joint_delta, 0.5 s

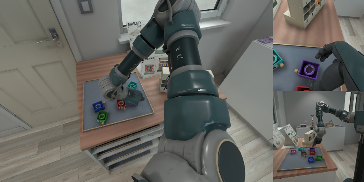R joints -54 131 19 122 -99 79 34, 391 -369 903, 37 -25 -89, -77 -62 -14, 55, tips 15 12 125, 23 81 125, 7 82 125, -10 40 66, -21 39 60. Torso joints 701. Base. Head -50 48. Camera 104 -65 1421, 43 -51 -74, -77 -64 0

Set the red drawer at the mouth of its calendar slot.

R389630578474455551510499i500500500m500500500r500500500l500500500 B500500500
